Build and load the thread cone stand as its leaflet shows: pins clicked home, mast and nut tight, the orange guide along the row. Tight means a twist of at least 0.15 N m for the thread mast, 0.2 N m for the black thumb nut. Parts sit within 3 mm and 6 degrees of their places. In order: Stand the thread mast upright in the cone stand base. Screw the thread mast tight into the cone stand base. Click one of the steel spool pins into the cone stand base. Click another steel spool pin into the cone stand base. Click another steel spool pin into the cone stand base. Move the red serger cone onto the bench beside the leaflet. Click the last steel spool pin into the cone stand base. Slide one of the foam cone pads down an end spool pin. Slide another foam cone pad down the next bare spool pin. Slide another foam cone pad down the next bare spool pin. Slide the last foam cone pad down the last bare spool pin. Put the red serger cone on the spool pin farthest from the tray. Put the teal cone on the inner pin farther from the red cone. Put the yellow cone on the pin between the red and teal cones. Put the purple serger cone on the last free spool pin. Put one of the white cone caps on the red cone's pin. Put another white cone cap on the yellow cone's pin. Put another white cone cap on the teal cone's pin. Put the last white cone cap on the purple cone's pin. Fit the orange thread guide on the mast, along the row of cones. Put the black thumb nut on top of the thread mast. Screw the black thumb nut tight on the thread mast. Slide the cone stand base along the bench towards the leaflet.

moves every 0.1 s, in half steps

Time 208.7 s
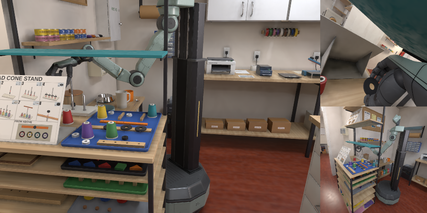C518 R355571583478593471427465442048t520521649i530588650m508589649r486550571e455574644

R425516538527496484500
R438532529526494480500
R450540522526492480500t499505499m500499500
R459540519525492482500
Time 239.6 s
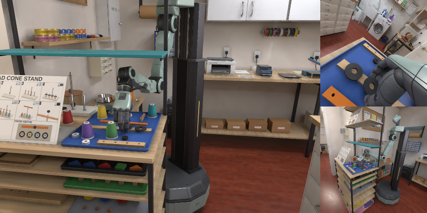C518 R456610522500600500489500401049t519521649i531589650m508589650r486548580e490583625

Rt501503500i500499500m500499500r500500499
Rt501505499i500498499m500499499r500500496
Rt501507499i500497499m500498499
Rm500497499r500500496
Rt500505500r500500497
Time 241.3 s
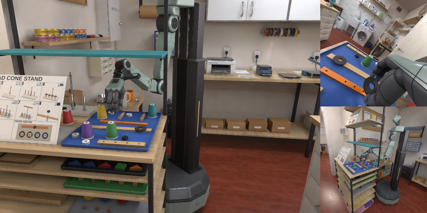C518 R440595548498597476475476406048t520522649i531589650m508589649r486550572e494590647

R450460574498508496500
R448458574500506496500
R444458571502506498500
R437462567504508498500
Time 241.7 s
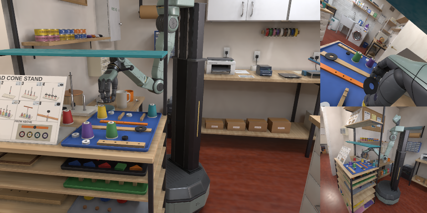C518 R430587563499596473470474408048t520522649i531589650m508589649r486550572e490589650

R429468560508510499500
R420472551510512499500
R413478543512514501500
R411482537516514503500
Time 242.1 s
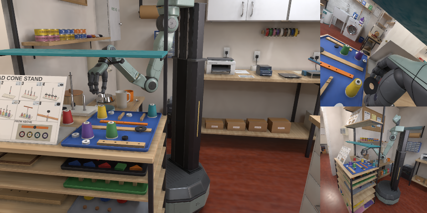C518 R411580577497598480461480410048t520522649i531589650m508589649r486550572e478586647

R408488530516516503500
R406492526516516501500
R405500522516516499500
R403506518514516497500
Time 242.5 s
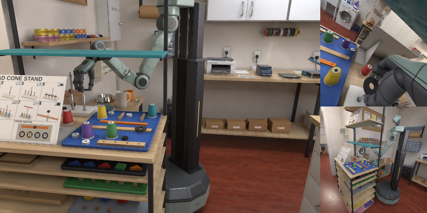C518 R391578583496600492451491413048t520522649i531589650m508589649r486550572e464579643

R407512514512516495500
R414514509510516495500
R442518505506510498500
R470522504502506500500
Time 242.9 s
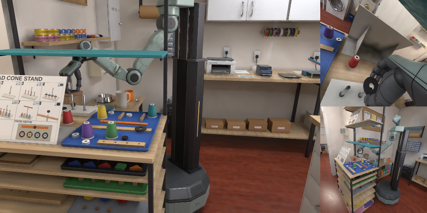C518 R373582586501600499442500418048t520522649i531589650m508589649r486550572e453572641

R488516501
hold
hold
R500500500500500502500
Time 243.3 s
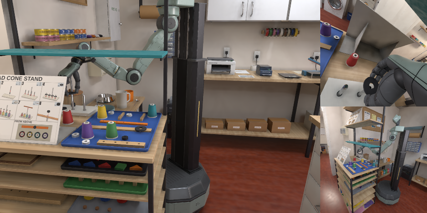C518 R372584586500600499441500419048t520522649i531589650m508589649r486550572e453572641

hold
R500506500500506500500
R500514502500512500500
R500524500500518500500
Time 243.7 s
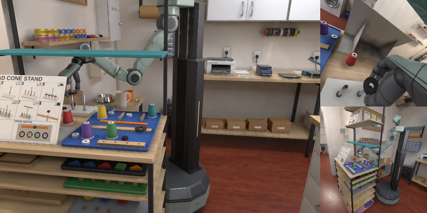C518 R371585586500600499437499422048t520522649i531589650m508589649r486550572e454573641

R500530500500524500500
R502536500500528500500
R502542500500530500500
R500548500500526502500
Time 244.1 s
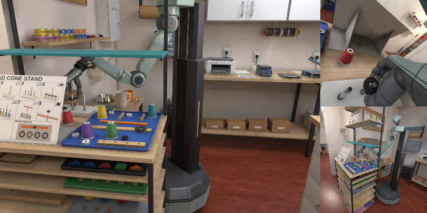C518 R371593586500600499422500437048t520522649i531589650m508589649r486550572e460577641

R500552500500518502500
R502546498500504500500
R500538500500494500500
R498528502500490502500
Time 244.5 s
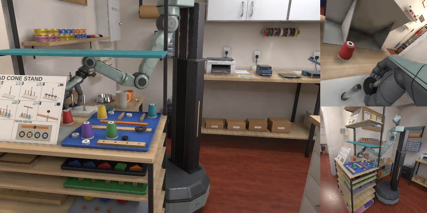C518 R371603586500600500419500441048t520522649i531589650m508589649r486550572e465579642

R500518500500490500500t499504499m500499500
R502508500500494500500t500501500i500499500
Rt500499500i500501500m500501500
hold
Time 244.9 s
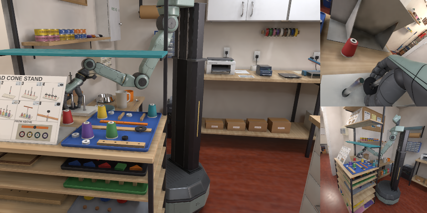C518 R371606586500600500422499437050t519521649i531590650m508589650r486550572e465580643

Rt500499500i500501500m500501500
Ri500502500m500501500
Rt500497500i500504500m500503500
Rt500495500i500507500m500506500r500499502
Ri500507500r500499505
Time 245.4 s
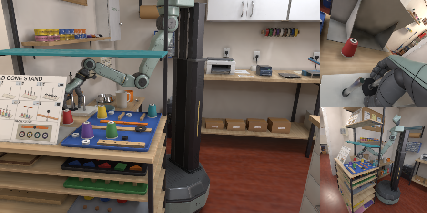C518 R371606586500600500422499437055t519519649i531593650m508592650r486549572e465580643

Ri500503500r500499506
Rr500500505
Rr500500503
hold
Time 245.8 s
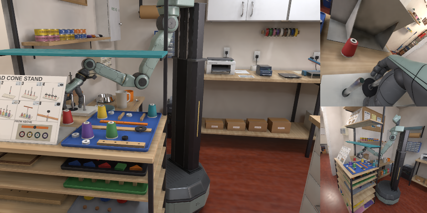C518 R371606586500600500422499437063t519515649i531598650m508596650r486548579e465580643

Rr500500501
hold
R500498500
R500488500500506500500
R500474500500512500500t500501500i500499500
R500452500500506500500
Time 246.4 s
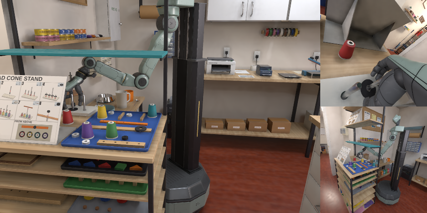C518 R372602586500600499419499441062t519515649i531597650m508596650r486548579e465579642

R500434500500494500500
R500436500502480500500
R500446500502468498500
R500452500500466498500
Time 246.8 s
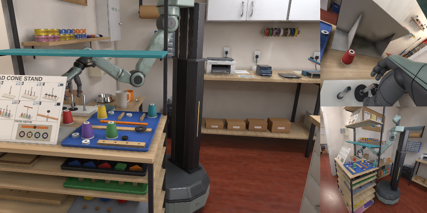C518 R372588586500600500430500428062t519516649i531597650m508596650r486548579e458575641

R506458500498468500500t500499500m500501500
R539476489492474503500
R572492476484482503500
R592506470480488504500
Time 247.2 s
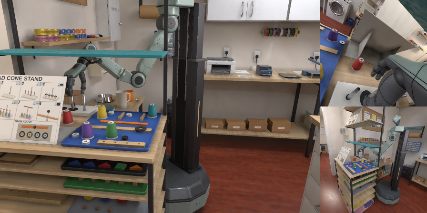C518 R382584582497600492444492417063t519515649i531597650m508597650r486548579e460577643

R596512468480490506500
R594516466482490505500
R591518464484490503500
R591520462486488503500
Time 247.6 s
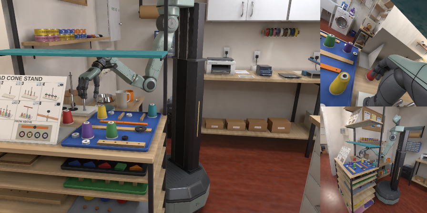C518 R400587575494598480450480416063t519515649i531597650m508597650r486548580e478586647

R591520459488486505500
R589522457491486507500
R586522453494488504500
R584522449496488504500
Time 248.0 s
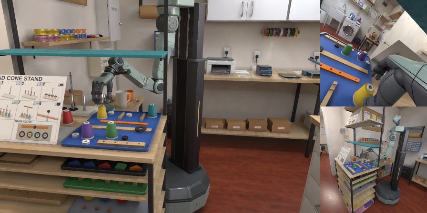C518 R423592564491596473461472412063t519515649i531597650m508597650r486548580e492590651

R582520447498488504500i500501500
R582518443500490502500
R577518440504490502500
R575518438506490502500
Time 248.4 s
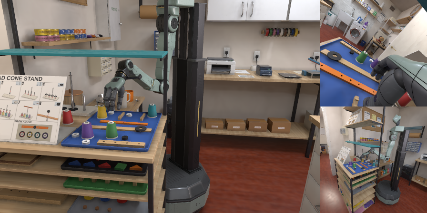C518 R440596551491596475469473409063t519515649i531597650m508597650r486548580e499591652

R575516434508490499500
R575516434510490497500
R573516432512492497500
R571516430516492497500
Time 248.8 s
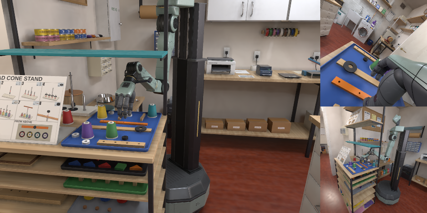C518 R457600536493598483475482405063t519515649i531597650m508597650r486548580e499590645

R568514428518492495500
R565514431517492493500
R561512435517492493500
R546508452514494495500
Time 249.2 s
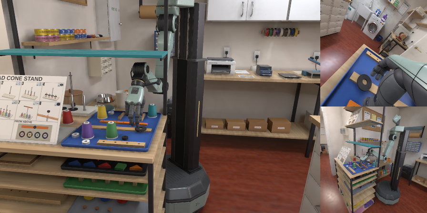C518 R471603521499600497480497402063t519515649i531597650m508597650r486548580e498585629

R530504470508498497500
R515502485
R504500496500498498500
hold
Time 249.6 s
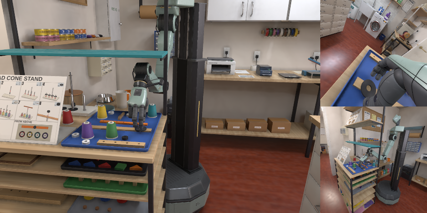C518 R474604519500600500481500402063t519515649i531597650m508597650r486548580e498583624

hold
R500512500
R498522500
R498524500
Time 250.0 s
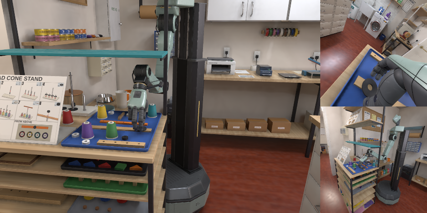C518 R474606519500600500481500402063t519515649i531597650m508597650r486548580e498584625

R500522500
R500514500
hold
hold
Rt500502500i500498500m500498500
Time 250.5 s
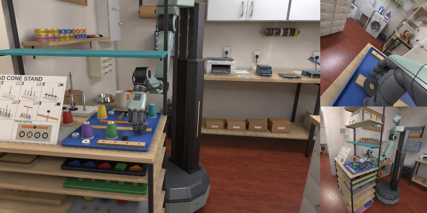C518 R474609519500600500481500402063t519515649i531597650m508597650r486548580e498584626

Rt500505500i500495500m500495500
hold
Rt500504500i500495500m500495500
Rt500504500i500495500m500495500
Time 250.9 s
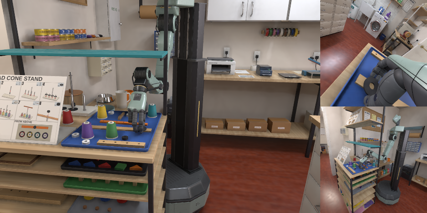C518 R474609519500600500481500402054t519519649i531592650m508592650r486548579e498584626

Rt500504500i500495500m500495500
Rt500499500i500495500m500495500
Rt500502500i499500500m500499500
Rt501506499i499500500m500499499r500500497
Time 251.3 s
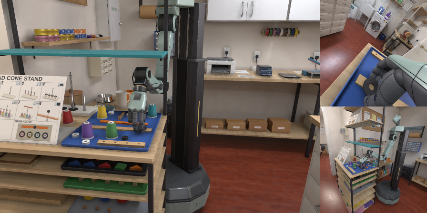C518 R474609519500600500481500402050t519519649i531588650m508588650r486548580e498584626

Rr500500496
Rt500507499i500497500m500498499
Rm500497500r500500497
Rt500505500r500500497
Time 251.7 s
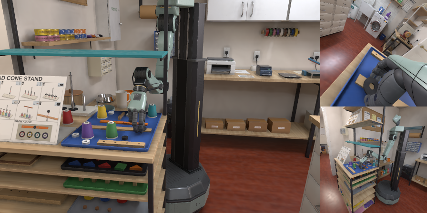C518 R474609519500600500481500402049t519522649i531589650m508589650r486548575e498584626

Rr500501497
hold
R500498500
R496484504498502500500m500497499r500501499
R487472513496502502500
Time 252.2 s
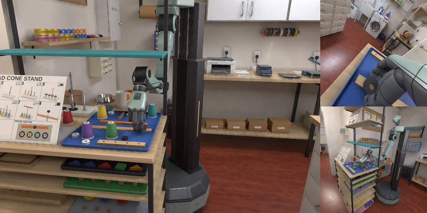C518 R474608519500600499480499402049t519521649i531589650m508589650r486550572e498584626

R469472537490502505500
R450478556484504505500
R441480569480504506500
R436478573480504506500
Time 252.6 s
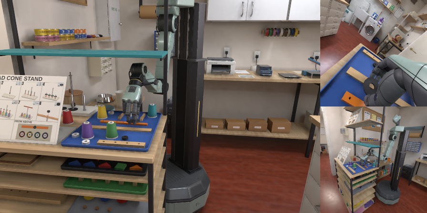C518 R464602529496599488478487403049t519521649i531589650m508589650r486550572e498588637

R434478576484504505500
R436480573486504503500
R436478571488504503500
R436478573492504503500
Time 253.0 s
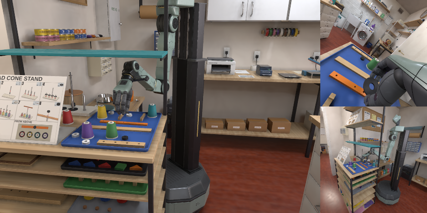C518 R449597545492597476476475406049t519521649i531589650m508589650r486550572e500591650

R436478573494502500500
R436478571494502500500
R433476568498504500500
R429478564502504498500
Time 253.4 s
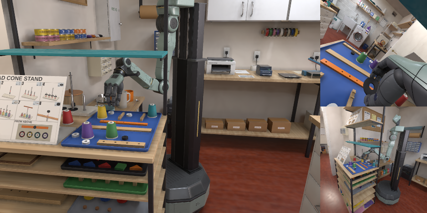C518 R435591561491596472474470408049t519521649i531589650m508589650r486550572e498591654

R424480558506504496500
R420482555510504495500
R416480549514504495500
R413480543518504495500
